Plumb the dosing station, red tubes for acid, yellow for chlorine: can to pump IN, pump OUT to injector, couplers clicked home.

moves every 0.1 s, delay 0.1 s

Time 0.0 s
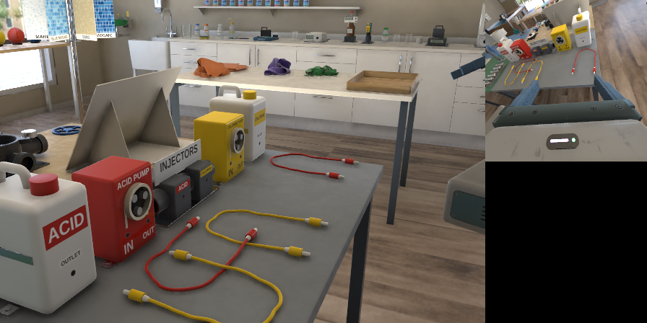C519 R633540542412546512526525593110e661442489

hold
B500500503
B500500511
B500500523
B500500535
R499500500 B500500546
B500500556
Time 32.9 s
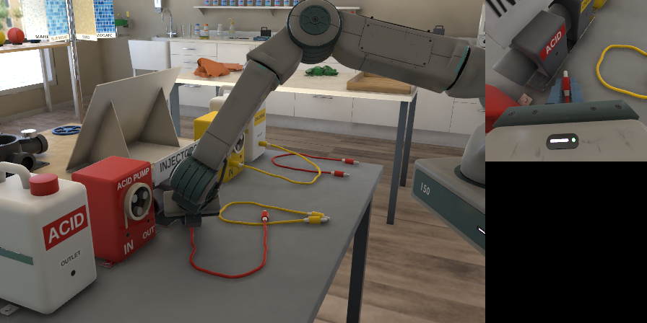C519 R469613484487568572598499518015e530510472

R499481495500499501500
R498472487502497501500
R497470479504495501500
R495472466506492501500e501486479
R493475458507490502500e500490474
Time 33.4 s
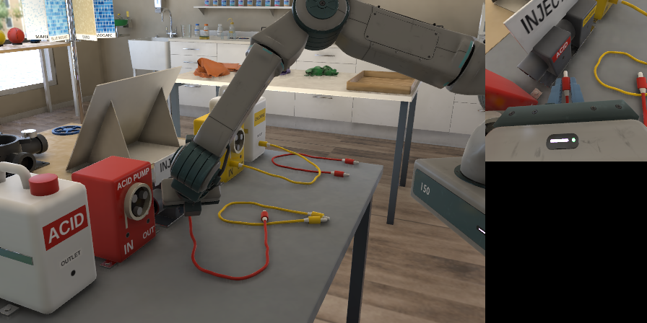C519 R467601476481565574597500525015e532502467

R493482452507488502500e499494470
R492487450506486502500e499496469
R492491449505484502500e499498473
R492494448503482501500e500497474
R492496449501481501500e501497477
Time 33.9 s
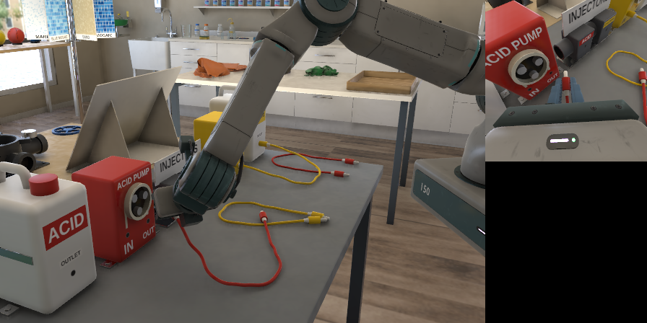C519 R463594450461557572587499549015e531500453

R491498449500481500500e502497481
R491499451499481499500
R490500452498481498500
R488502453496481497500
R485503454496481496500
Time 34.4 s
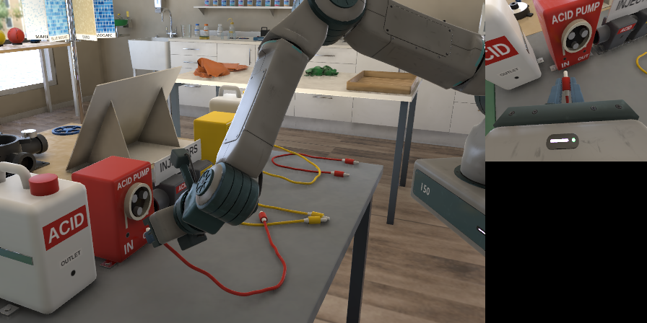C519 R458594425441560554567499574015e532499444

R481507456496481495500
R476511458496482495500
R473515469496485495500
R472517482497489496500
R477515495498494497500
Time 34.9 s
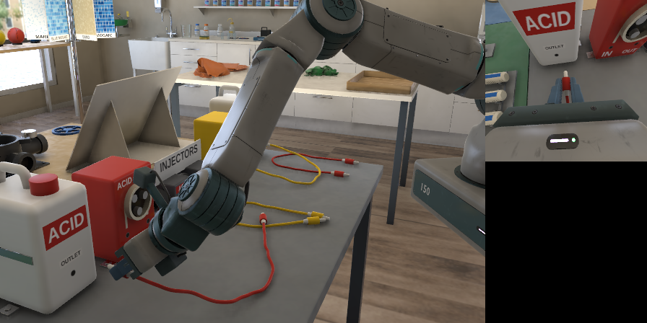C519 R446600408434568533544498590015e530507441

R483512501499497499500
R491506503499499500500
R496503503
hold
hold
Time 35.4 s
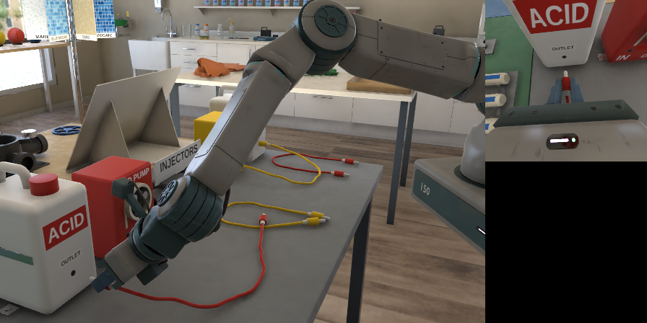C519 R441603408434569531542499591015e528511442

hold
R490499504
R480498508500499499500
R479498509
R486499507
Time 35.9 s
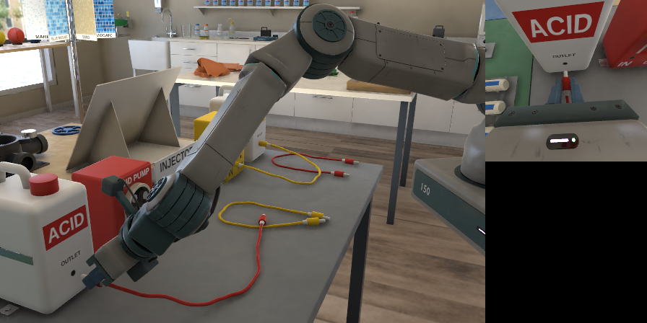C519 R435603411435570530541499591015e528513443

R491499504
R493500503
R496501502
hold
R499500500
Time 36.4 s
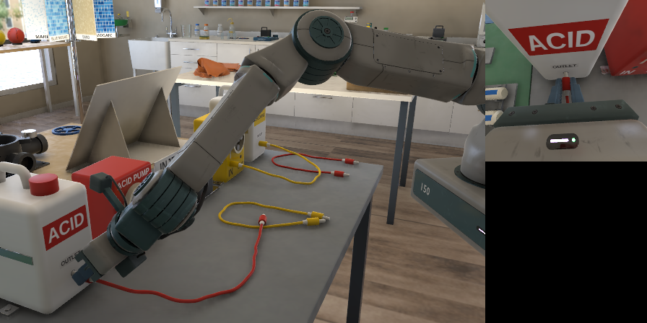C519 R433603412435569530541499591015e527515443

hold
hold
R494500502
R489500505
R485500507
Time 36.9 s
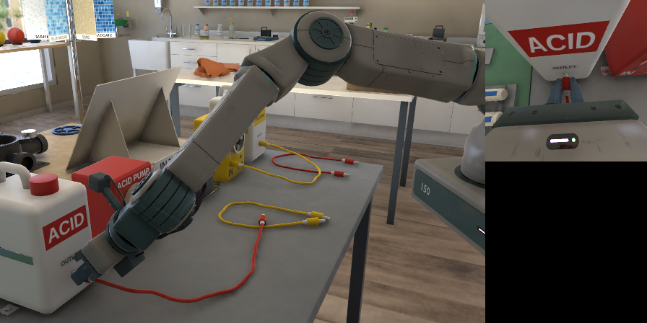C519 R431603413435570530541498591015e527516443

R485500507
hold
hold
R497500501
R502500499
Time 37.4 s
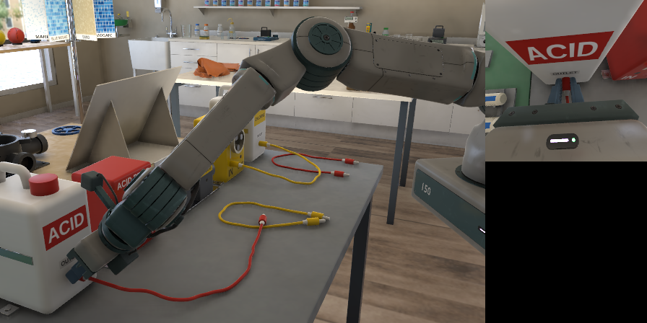C519 R430603413436570530541498591016e527518443

R503500499
R503499499
hold
hold
R501499500501500500515
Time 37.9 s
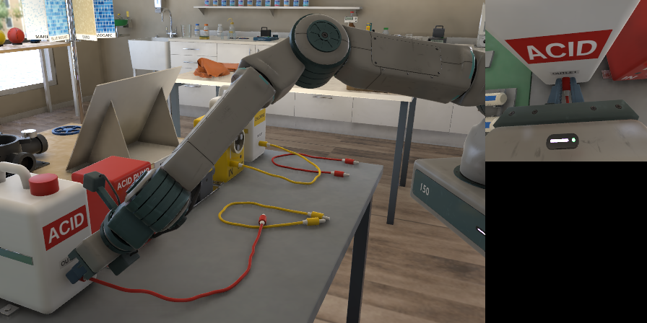C519 R430603413434569530541499591015e527516443

R500499499
R499499500500500500500
R500500501
R508494499
R519487496
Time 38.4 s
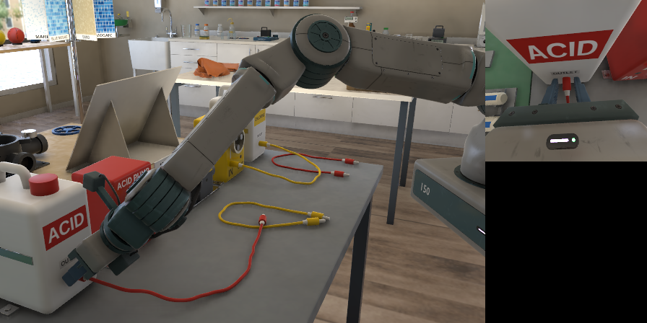C519 R431602413435569530540499591030e527515443

R531481499500503499500
R539481506499506497500
R544483515498511495500e509469517
R547486522497516494500
R546491528496519493500
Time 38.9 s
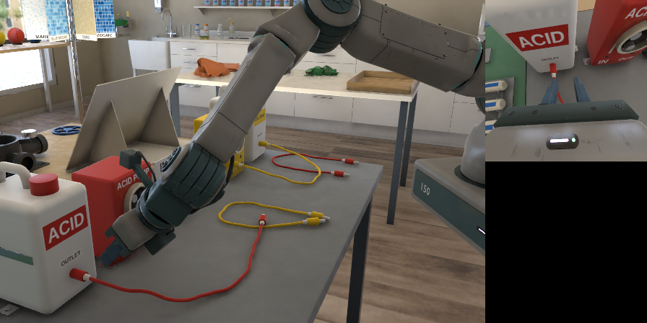C519 R450594417442573536552499585030e532500449

R543494530496520494500
R539497530496520495500
R536498530496520496500
R534499531497520496500
R533499531498520497500
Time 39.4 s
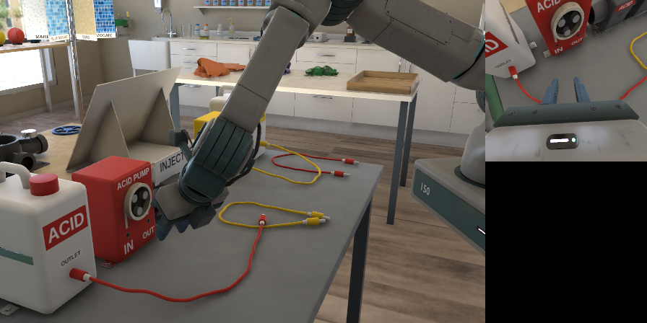C519 R469592432462580547577500563030e536490457

R532500531499521498500
R531501531499521499500e505493514
R531502532500521500500e505494514
R531502532502520500500e505494513
R532502533503520500500
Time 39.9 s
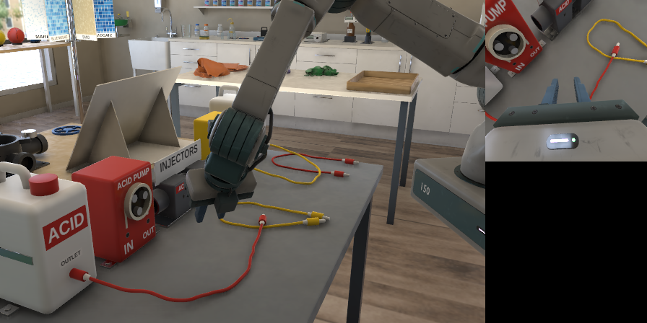C519 R485592448481580557595500532030e539486464

R533504534504520501500
R534506536505520501500
R535508537506519500500
R532511535505517500500
R527515530505514500500e498508511
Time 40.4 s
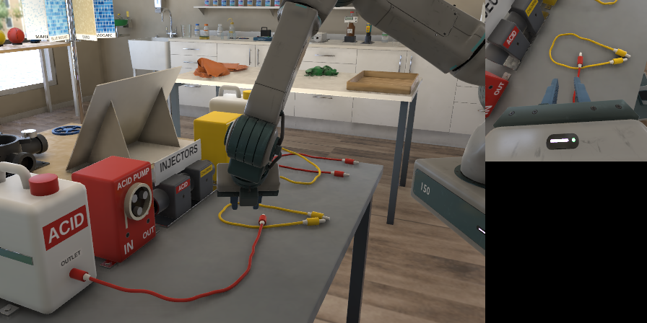C519 R502595465500575566600500500030e541484469

R518517522504509500500
R510516513503506499500
R504509506
hold
hold
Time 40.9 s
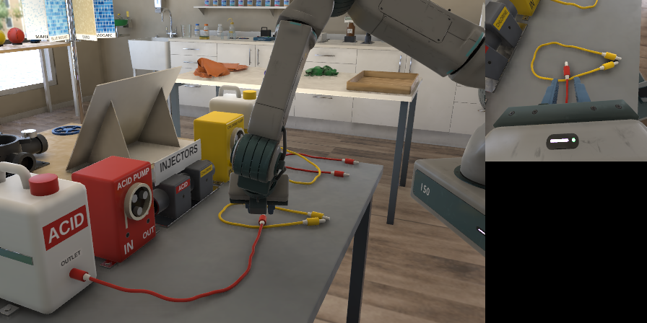C519 R508601472507572569599500490030e539489471

R500500500
hold
R500503503
R501506509
R502512516
R503518521499501500500
R503521521
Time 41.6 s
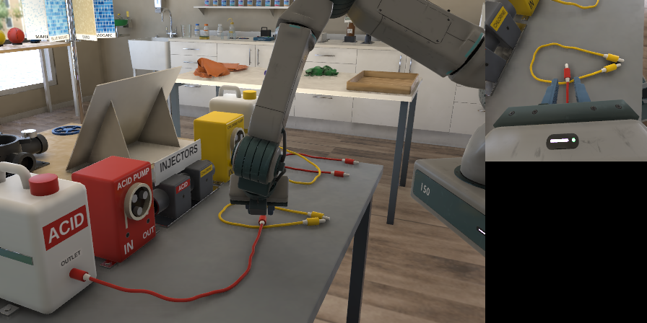C519 R508605476507572569600500490030e538491473

R502520518
R501516513
R501512507
R500507504e498506505
hold
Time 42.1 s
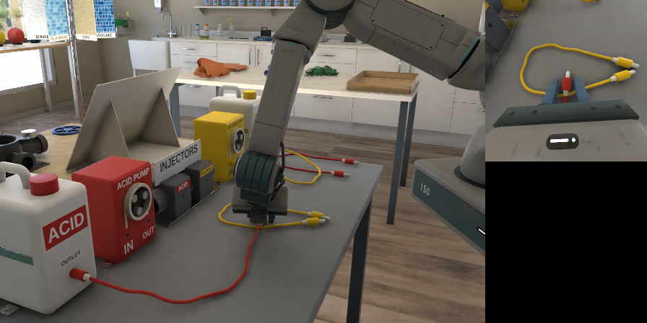C519 R509612483508573568599499489030e537495476

hold
hold
R500499497500500501492
R500498495
R500498495500500500500
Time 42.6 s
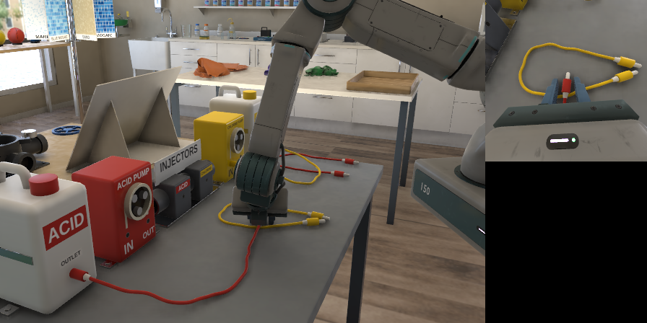C519 R509613483507573568599500489022e537496476

hold
hold
hold
hold
hold
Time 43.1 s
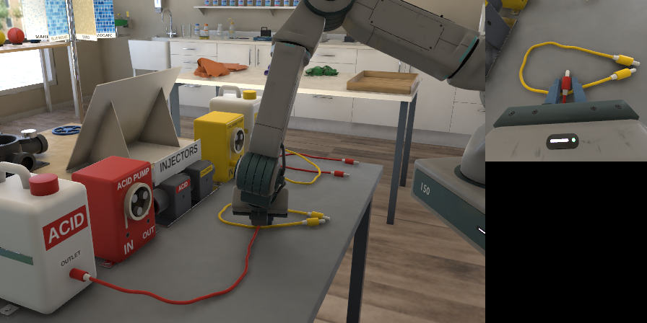C519 R509613482507573568599500489022e537495476

hold
hold
hold
R500500500500500500477
hold
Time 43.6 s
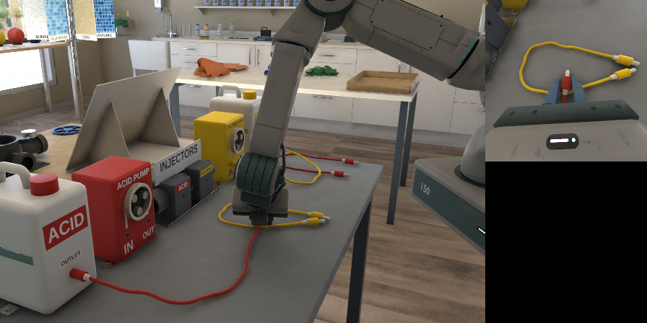C519 R509613482507573568599500489021e537496476

hold
hold
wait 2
R499491499
R498482497500498500500
R494472492500494500500
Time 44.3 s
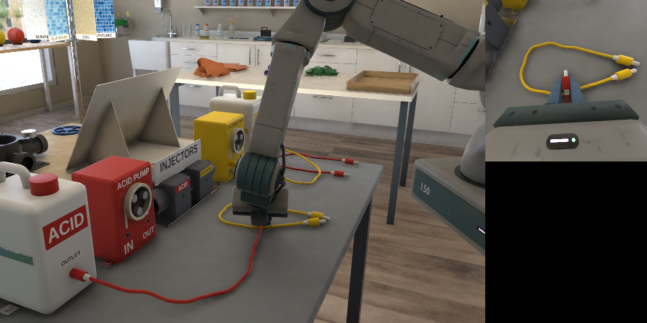C519 R509611482507573568599500489016e538493476

R489469486500489500500
R483471479500485500500
R480477474500483500500e506486488
R478484472500482500500e503492489
R478489472500481500500e501495489
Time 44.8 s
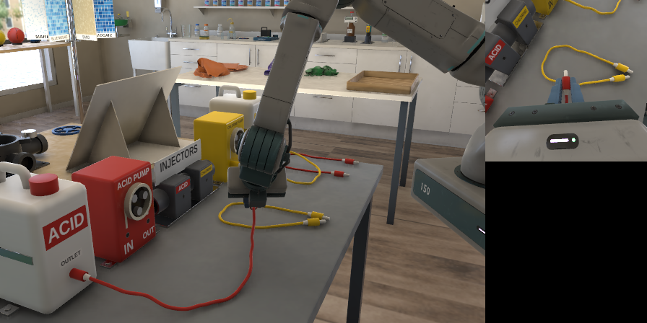C519 R501598472492573568599500512016e542484471

R479492473500481500500
R480494474500481500500
R480496474500481500500
R480497475500481500500
R480499475500481500500
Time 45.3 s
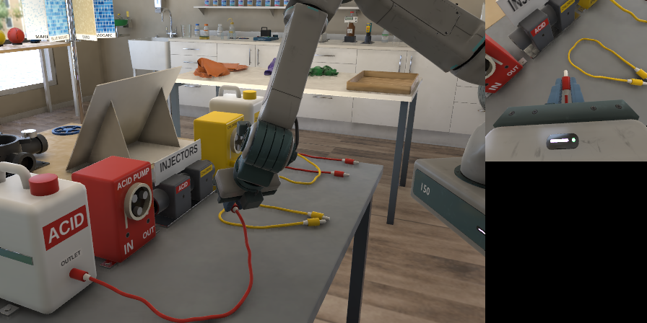C519 R491594459471573562590499544016e542482465

R479499476500481500500
R478501476500481500500
R477501477499481501500
R475503477499481501500e496506501
R472504478500481500500
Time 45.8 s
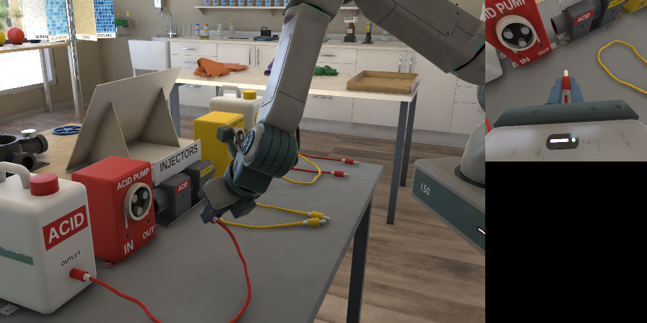C519 R479595447452573549571499570016e540484463

R468508480500481500500
R465511483500481500500
R466514490499484500500
R468515496499487500500
R475514502499492500500
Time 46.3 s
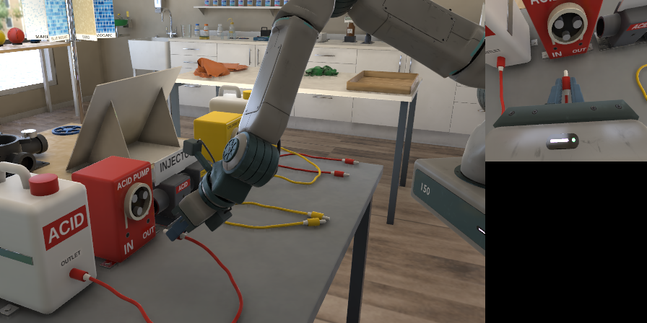C519 R463600439441573533547498588016e536491463

R483511504500496501500
R492506504
hold
R500500500
hold
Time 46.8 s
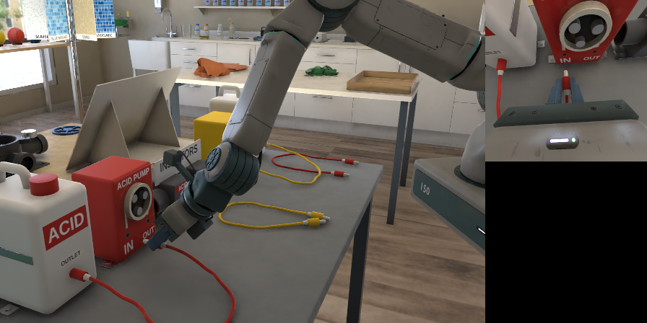C519 R457604440438573529542499591016e534495464

hold
R488499505501498502500
R478498510502497504500
R478499511
R485499508
R490499505500500501500
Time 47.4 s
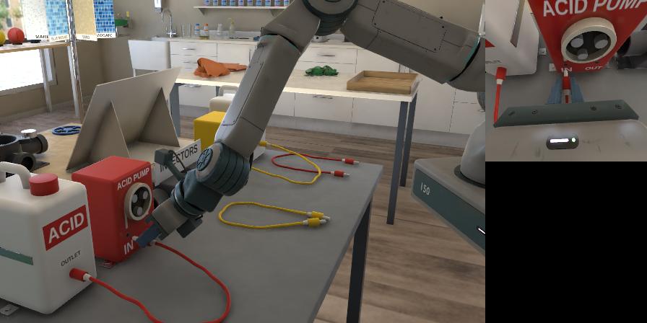C519 R450603443435570529539499592016e533497465

R492499504
hold
hold
hold
R494501502
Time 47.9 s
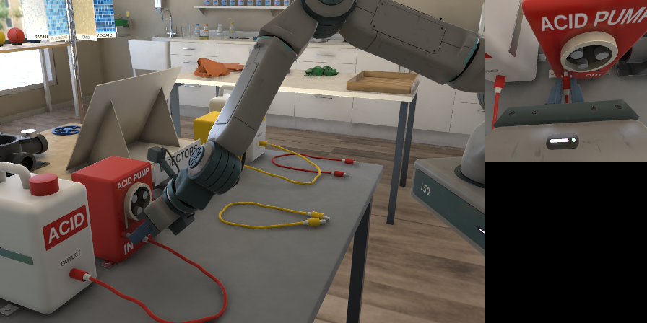C519 R448603444435570529540499592016e533498465

R489501505
R485501506
R485501506
R486501506
R490501503
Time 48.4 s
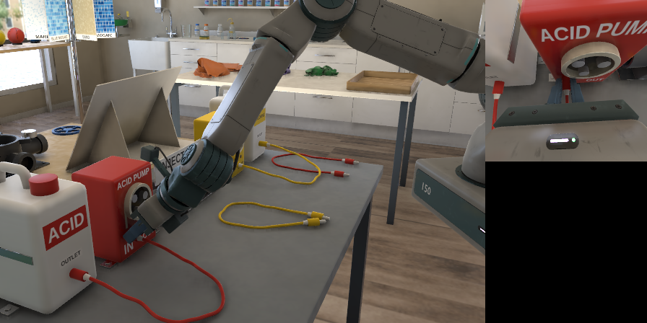C519 R445603446436571529540499592016e533499465

R496501501
R501501499
R502501498
hold
hold
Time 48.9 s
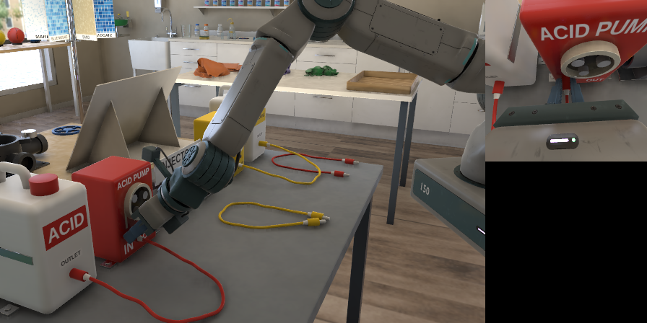C519 R445603446434570529540499592016e533499465

R500500500500500500514
hold
R499500500
R500499501
R509494500
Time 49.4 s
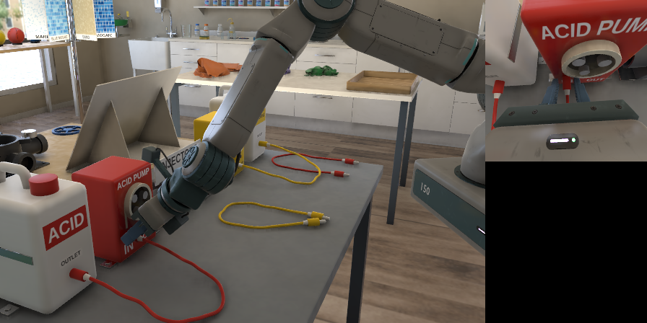C519 R445603445434570529539499592030e533499465

R521487501500499500500
R532482507500495499500e517472519
R537482518499489498500e524467530
R540485530499482497500e531466541
R541488535499477496500e537469549
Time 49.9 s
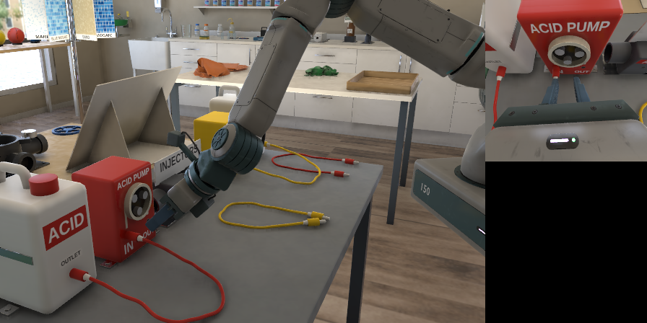C519 R460596451432571519526499596030e542485476

R540492537500475496500e539476553
R536494537500474496500
R533496535500473496500
R532497534500473496500
R530497533500473496500
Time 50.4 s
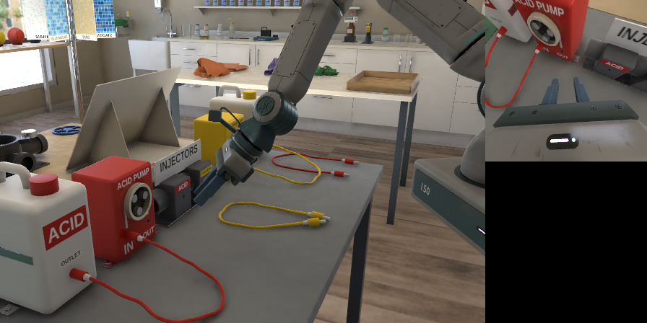C519 R477593467435576492487499599030e558478497

R528497533501473496500
R528498533501473497500
R528499533501473498500
R527499533501473498500
R526499533501473498500
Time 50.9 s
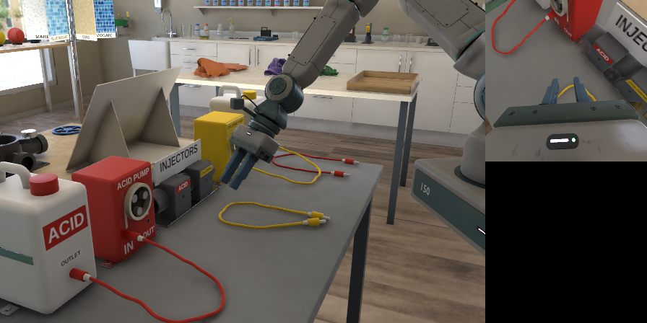C519 R493592485451579464440499580030e581481520

R526499533501473498500
R527499534501474498500
R527499534501474499500
R527500533501473499500e514518517
R527500534501473499500e511519515
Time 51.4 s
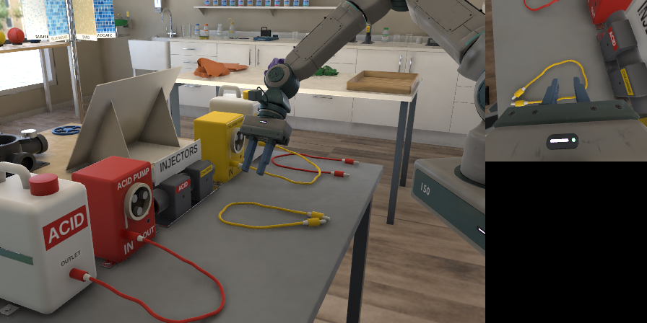C519 R506591501474581448410500544030e591489531

R528500536501474499500
R528500536500474499500
R528500537500473499500
R528501538500473499500
R529501539500473500500e499518508
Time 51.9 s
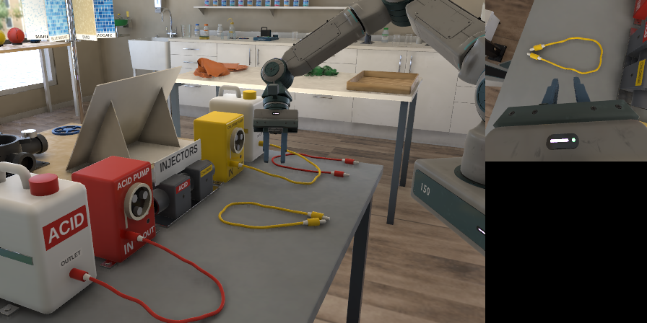C519 R521591520501582442400501499030e593497536

R530501540499474500500e499519508
R531501542499474499500e497519507
R532501545499473498500
R533502547498473498500
R535502550498474498500
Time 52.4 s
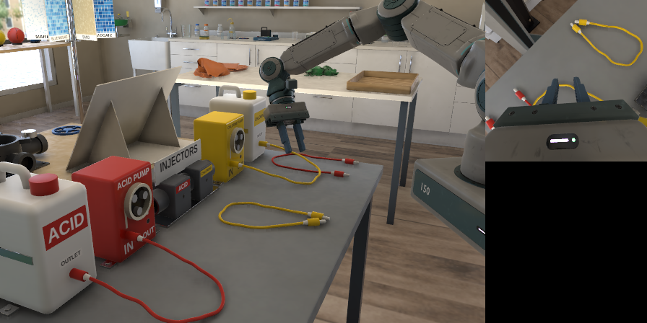C519 R537591542528580446411501455030e592506539

R537503552498474498500
R538504553498475497500
R538505555497476497500e494524504
R538507555498478497500
R538509554498481497500
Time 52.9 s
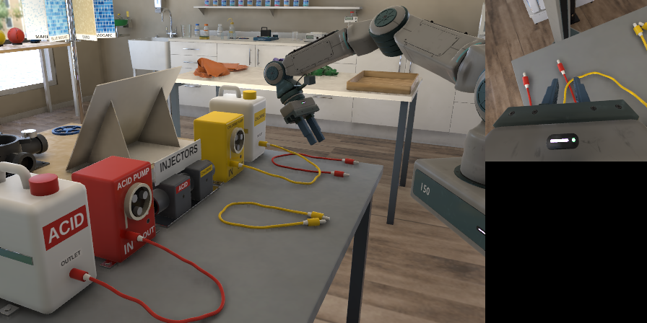C519 R557593569551575458437500423030e590517541

R534510547499484496500
R529513539500487497500
R521514527500491498500
R514515517500494499500
R506510507
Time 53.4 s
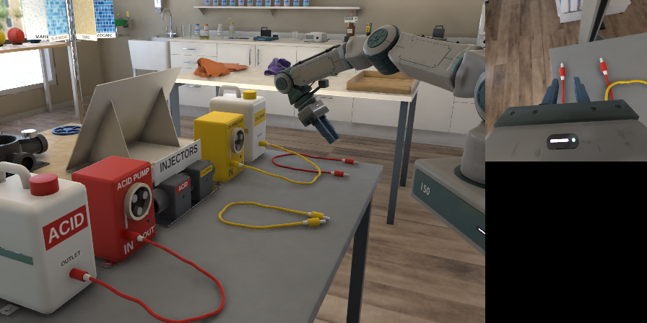C519 R570599586561572467453500412030e587527542

hold
hold
hold
hold
hold
R505505498
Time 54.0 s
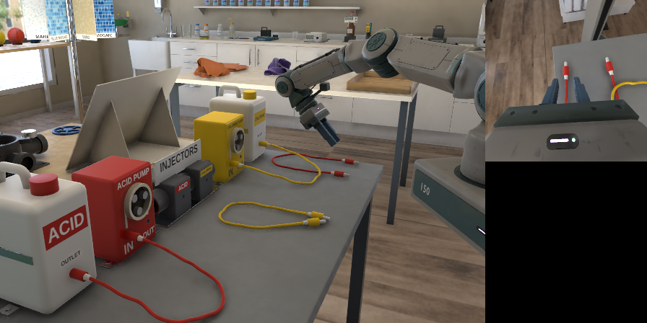C519 R571600587562572468454501411030e587527542

R511511495500501500500
R518518492500502499500
R521521491500503499500e521502507
R519523491
R515520493
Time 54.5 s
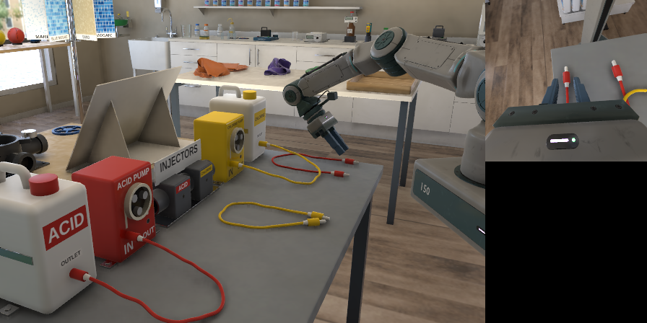C519 R579609583561571466451501413030e595527544

R510515495500501500500
R506509497
R503505499
hold
hold
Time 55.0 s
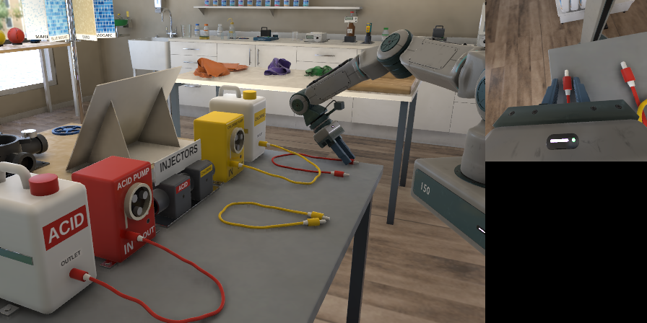C519 R582613582561571466450501413030e598528545

hold
R500500500500500500470
hold
hold
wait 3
R502489497
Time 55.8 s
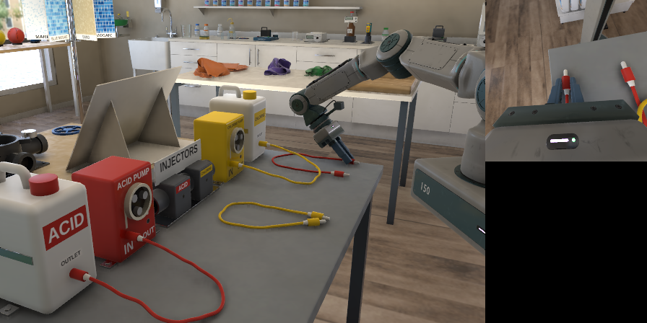C519 R582613582561571466450501413015e597528545

R505477492500501501500
R513466485500503501500
R520465476500506500500e533459498
R525471463500509500500
R524479451499510500500
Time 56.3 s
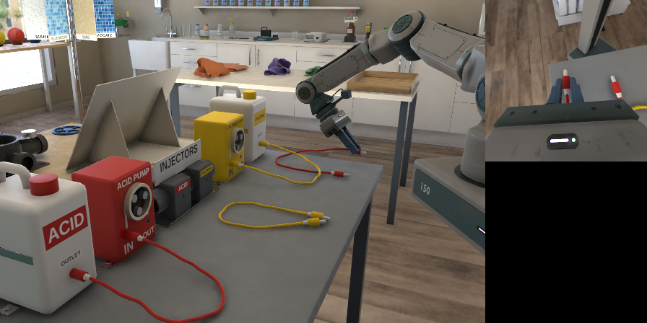C519 R587601574559572463446502416015e610511544

R511485442499512500500e528465491
R493489438499513500500e516473491
R480491437499514500500e507479492
R475492438499515500500e502482493
R472493439499516500500e500484493
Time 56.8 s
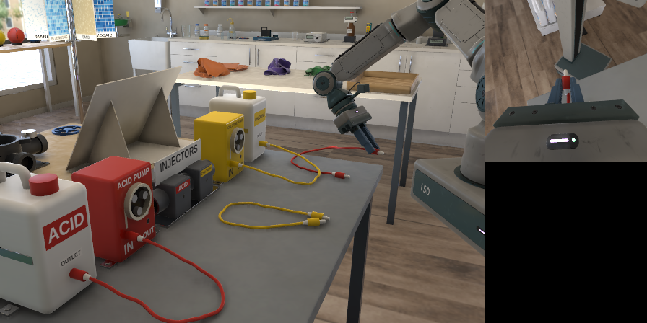C519 R587594545550572452430501429015e618496539

R470493439499517500500e498487494
R469493440499518500500e498488494
R468493440499519501500e497488494
R468494441500520501500e497488493
R466494441500521500500e495488493
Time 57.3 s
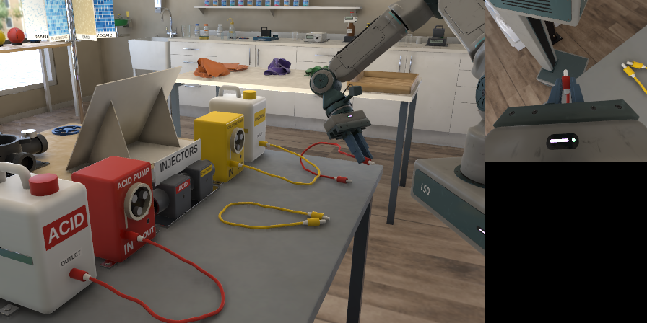C519 R574592518536572440413501450015e617491537

R466494441499522500500e495490494
R465494441499523501500e495490494
R465494442499524501500e494490493
R465494443500524501500e492490493
R465494443500525501500e489491493
